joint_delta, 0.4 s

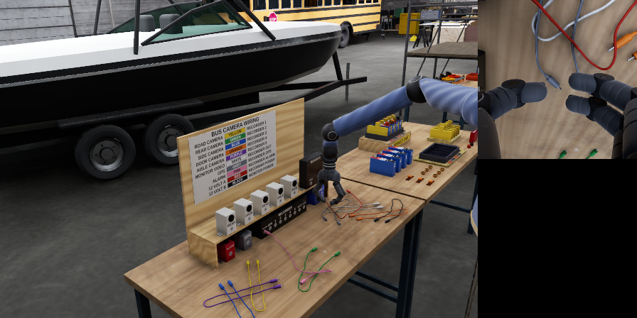R joints 94 74 -123 84 -60 13 -65, 634 -725 80, -1 16 -99, -97 25 5, 23, tips 0 -24 158, 15 22 160, -15 22 160. Torso joints 907. Base. Camera 553 1134 1012, 26 -90 -35, -97 -26 -5

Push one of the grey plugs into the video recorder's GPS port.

R490454500500454493193500t500499500i500500500m500500500 T502 B500500500
